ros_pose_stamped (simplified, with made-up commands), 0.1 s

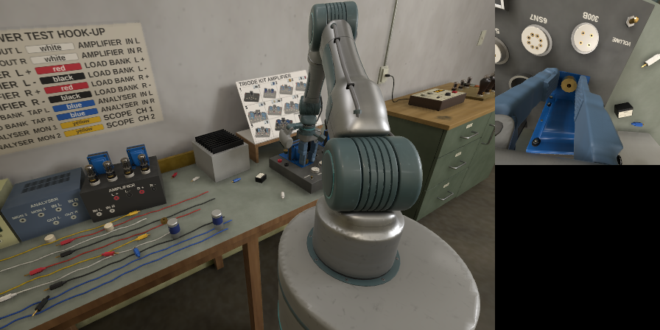R 414 -471 56, 3 6 -100, 33 94 6, 32. Base. Camera -69 385 589, 61 -63 -49, -74 -67 -7
pose: {position: {x: 0.4140, y: -0.4713, z: 0.0564}, orientation: {x: 0.170, y: 0.985, z: 0.031, w: 0.011}}
gripper: {position: 0.0317}
base: {forward: 0.0000, left: 0.0000, turn_left: 0.000}

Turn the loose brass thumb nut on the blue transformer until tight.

pose: {position: {x: 0.4103, y: -0.4730, z: 0.0559}, orientation: {x: 0.031, y: 0.999, z: 0.031, w: 0.002}}
gripper: {position: 0.0117}
